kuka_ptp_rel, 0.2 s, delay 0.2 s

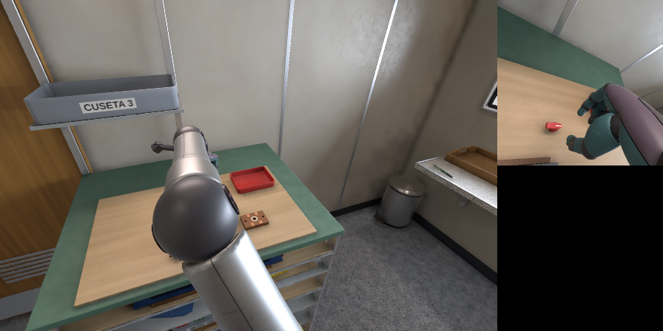R joints -32 37 -38 71 7 44 26, 694 50 140, 0 0 -100, 92 -40 0, 21, tips 15 21 125, 15 72 125, 6 43 74, -10 40 66, -22 39 59. Torso joints 600. Base. Camera 26 124 625, 78 -29 -55, -34 -94 0

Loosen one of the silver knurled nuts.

PTP_REL {A1 -8.32, A2 -5.42, A3 -3.67, A4 8.37, A5 -4.95, A6 -1.24, A7 5.08}
GRIP(21.0)
